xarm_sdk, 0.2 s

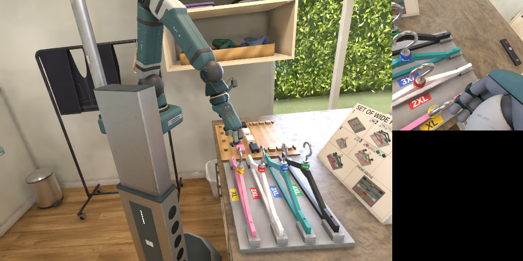R -11 -395 263, 33 21 -92, -56 -74 -37, 32, tips 15 23 124, 21 70 125, 4 70 125. Base. Camera -671 -659 603, 78 48 -39, 48 -87 -10
arm.set_servo_cartesian([-10.7, -394.6, 262.9, -158.0, -7.3, -39.7])
arm.set_gripper_position(287)
arm.move_thumb(14.8, 22.8, 124.2)
arm.move_index(21.5, 70.3, 124.8)
arm.move_middle(4.2, 70.1, 124.8)
base.move(0.0, 0.0, 0.0)

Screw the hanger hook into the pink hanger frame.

arm.set_servo_cartesian([-9.0, -390.5, 266.4, -161.4, -3.2, -22.4])
arm.set_gripper_position(284)
arm.move_thumb(14.6, 22.3, 124.2)
arm.move_index(21.5, 70.5, 124.9)
arm.move_middle(4.3, 70.2, 124.8)
